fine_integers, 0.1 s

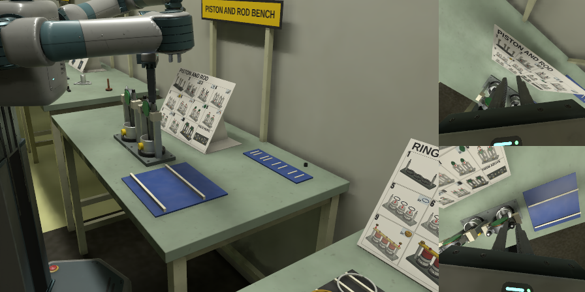R 418 80 242, 0 0 -100, -2 -100 0, 21. L 499 384 326, 0 -1 -100, 96 -29 0, 26. Base. Camera 515 -1264 604, 10 92 -38, 99 -10 1
41754,7976,24182,31386,-380,-36,2117,49925,38376,32613,25159,18716,-62,2604,0,0,0

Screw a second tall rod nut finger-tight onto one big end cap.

41756,7962,24172,29656,10244,-37,2117,49934,38385,32603,25181,18696,-62,2604,-1,1,-3
